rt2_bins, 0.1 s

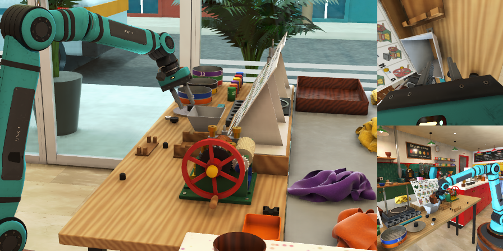R 533 584 892, 42 -4 -90, -90 6 -43, 34. Base. Camera 775 -1351 1414, -11 95 -30, 99 12 1

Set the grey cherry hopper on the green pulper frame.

0 131 129 123 128 128 128 175 128 128 128
